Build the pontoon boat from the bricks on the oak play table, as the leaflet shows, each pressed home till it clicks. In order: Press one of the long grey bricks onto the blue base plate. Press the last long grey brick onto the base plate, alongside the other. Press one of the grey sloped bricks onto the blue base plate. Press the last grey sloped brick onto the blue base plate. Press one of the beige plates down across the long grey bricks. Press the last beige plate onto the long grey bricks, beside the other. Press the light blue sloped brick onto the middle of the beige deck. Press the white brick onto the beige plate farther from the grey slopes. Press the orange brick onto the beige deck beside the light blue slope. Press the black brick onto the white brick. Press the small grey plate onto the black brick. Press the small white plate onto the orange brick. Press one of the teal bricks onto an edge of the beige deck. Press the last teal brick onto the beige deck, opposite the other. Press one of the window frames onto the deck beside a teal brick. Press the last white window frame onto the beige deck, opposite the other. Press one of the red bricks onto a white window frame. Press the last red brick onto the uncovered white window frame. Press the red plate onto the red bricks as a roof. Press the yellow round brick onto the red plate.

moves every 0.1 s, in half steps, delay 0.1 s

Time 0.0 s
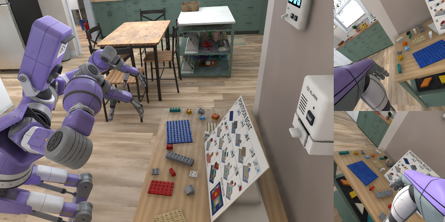C532 R450624452500600500597500526096t515488623i521606624m504606625r487607622e429599373 L445640552500600500403500474096t515512623i521394624m504394625r488393622e369629587

hold
R500496500 L500496500
R500486500e507502507 L500486500e504498496
R497472500e510498510 L499472499e505490491
R499462499e507486510 L499460499e504478490
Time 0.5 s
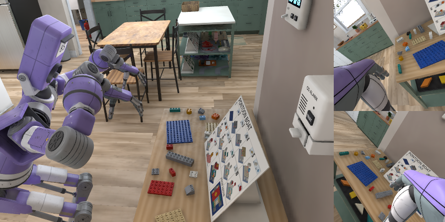C532 R450621452500600500597500526096t515488623i521606624m504606625r487607622e430598375 L444637552500600500403500474096t515512623i521394624m504394625r488393622e370628586

R499454499e505476510 L500454500e505470491
R500442500e505472513 L500444500501500499500e510466490
R501446501e505470513 L500446500e510466490
R500454500e502468507 L500454500e504464493
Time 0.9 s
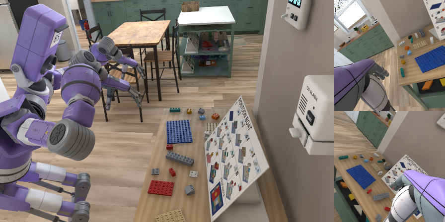C532 R450610452500600500597500526096t515488623i521606624m504606625r487607622e431593377 L444626551501600500403501474096t515512623i521394624m504394625r488393622e372621584

R500458500500500497500e499466504 L500456500e503464494
R500462500e499470504 L500462500e503468494
R500458500e500470506 L500458500e504468493
R500458500e500468506 L500458500e503466494
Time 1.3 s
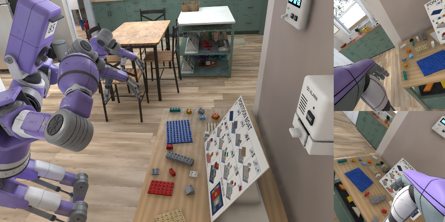C532 R450601452501600500597499526096t515488623i521606624m504606625r487607622e431586378 L444617552501600500403501474096t515512623i521394624m504394625r488393622e372613582

R500462500e499468504 L500460500e500466494
R500460500e497466503 L500460500e500464494
R500458500e497464503 L501458501e501464493
R500456500e499464504 L501456501e504462493
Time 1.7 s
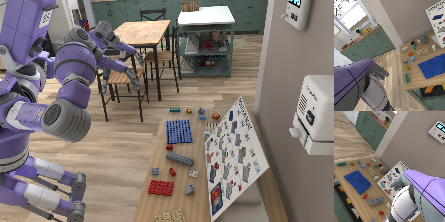C532 R450592452501600500597499526096t515488623i521606624m504606625r487607622e431578379 L444608552501600500403501474096t515512623i521394624m504394625r488393622e373606581

R501460501e499466504 L500460500e501464493
R501464501e497468503 L499464499e498468493
R500470500501500501500e494470500 L500470500e495470493
R500482500500500503500e497482500 L501484501499500501500e498482493
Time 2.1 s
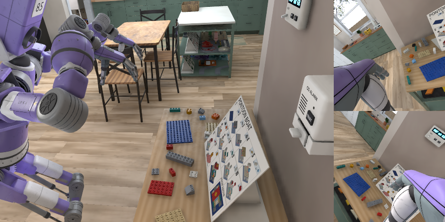C532 R450584452501600500597499526096t515488623i521606624m504606625r487607622e430572379 L444600552501600500403501474096t515512623i521394624m504394625r488393622e372599580

R503496500e500496503 L503496500e500498494
Re501504501
L500500500
hold
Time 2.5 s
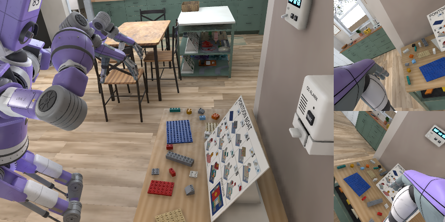C532 R451584452500600500597500526096t515488623i521606624m504606625r487607622e430571379 L445600552500600500403500474096t515512623i521394624m504394625r488393622e372598579

hold
hold
L500498500i499500500m500508500r500502501
Li497500500m500530494r500525500
Li495500500m501552474r501555484
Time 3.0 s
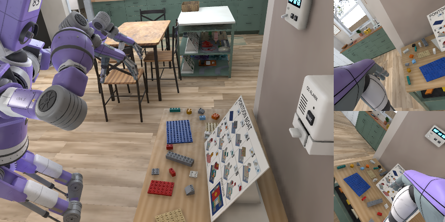C532 R451584452500600500597500526096t515488623i521606624m504606625r487607622e430571379 L445600552500600500403500474096t515512623i520394624m504407624r488402623e372598579

Lm502549454r502558458
Li497500500m502528459r502535447
Lm501508477r501509466
Lr501501486
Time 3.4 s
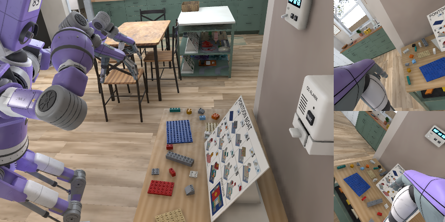C532 R451584452500600500597500526096t515488623i521606624m504606625r487607622e430571379 L445600552500600500403500474071t515512623i515395624m506456576r490459569e372598579

Lr500501496
hold
B502502497
B505506491
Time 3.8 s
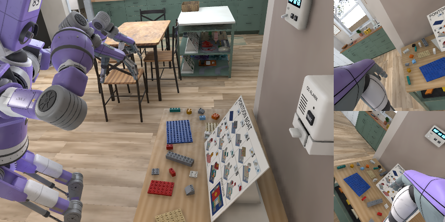C532 R451583452500600500597500526096t515488623i521606624m504606625r487607622e430571380 L445600551501600500403500474072t515512623i515395624m506456575r490460567e373598579

B508510484
B511514478
B514517473
B517520467
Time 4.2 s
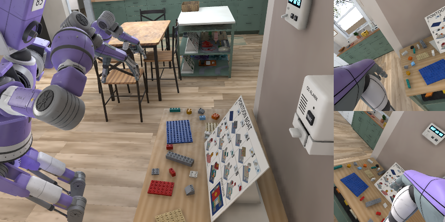C532 R453583452500600500598500520096t515488623i521606624m504606625r487607622e428571380 L453600551501600500402500480072t515512623i515395624m506456575r490460566e383598583

B519523462
R501500501 B522526457
B525529453
B527531450
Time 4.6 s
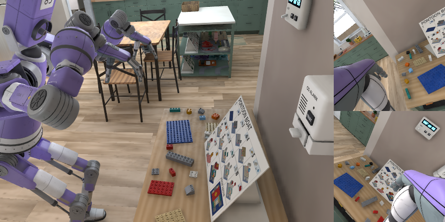C532 R457583450500600500600500508096t515488623i521606624m504606625r487607622e423571382 L470600548500600500400500492072t515512623i515395624m506456575r490460566e404598588

B528533446
B530535443
B531536441
B532536440
